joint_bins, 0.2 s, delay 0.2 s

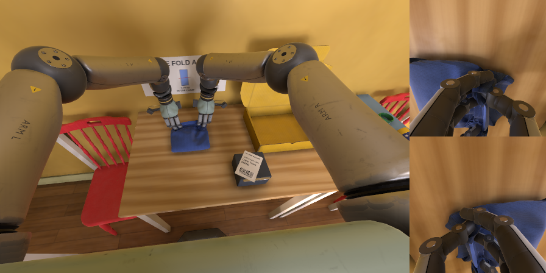R joints 98 1 -130 52 -57 38 -32, 652 -51 45, -9 13 -99, -100 -3 8, 4, tips 0 -12 143, 23 -15 139, 0 10 147, -23 -3 145. L joints 100 6 -132 59 -54 37 -30, 647 81 46, -9 -13 -99, 100 0 -9, 1, tips 0 11 142, 23 12 140, 0 -8 148, -23 0 145. Torso joints 686. Base. Head -6 53. Camera 131 -7 624, 60 -6 -80, -10 -99 0

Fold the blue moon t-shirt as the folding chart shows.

128 134 132 138 131 119 131 0 128 128 128 128 128 128 128 128 128 128 128 128 124 134 141 132 119 115 122 0 128 128 128 128 128 128 128 128 128 128 128 128 130 128 128 128 128 128
